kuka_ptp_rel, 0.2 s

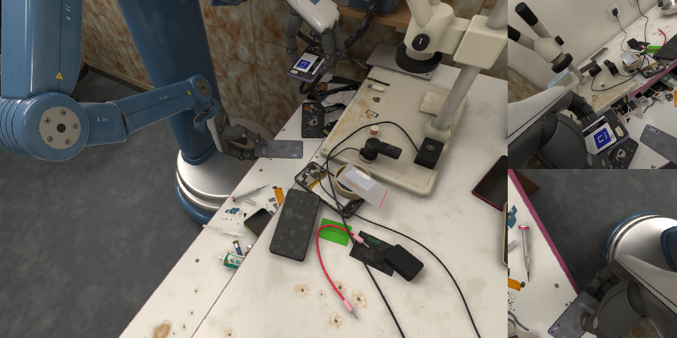R joints 26 51 -109 117 -22 -58 -94, 331 -167 4, 82 42 -40, -35 -19 -92, 27, tips 21 39 176, 34 87 178, 8 88 177, -14 57 93, -30 55 84. L joints -16 -3 -39 137 -32 -92 23, 416 -4 256, 0 0 -100, -100 0 0, 70, tips 21 -20 177, 33 -112 178, 9 -111 177, -14 -60 80, -31 -60 72. Torso joints 540. Camera 739 -696 797, -38 46 -80, 83 54 -9

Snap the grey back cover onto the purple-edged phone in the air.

R: PTP_REL {A1 -4.27, A2 0.22, A3 1.15, A4 -3.31, A5 -13.51, A6 1.64, A7 7.69}
R: GRIP(24.1)
R: SET_thumb({thumb_x 0.1, thumb_y 5.4, thumb_z 0.0})
R: SET_middle({middle_x 0.0, middle_y -2.0, middle_z -0.4})
L: PTP_REL {A1 0.03, A2 -0.01, A3 0.06, A4 -0.04, A5 0.07, A6 0.01, A7 -0.01}
L: GRIP(54.8)
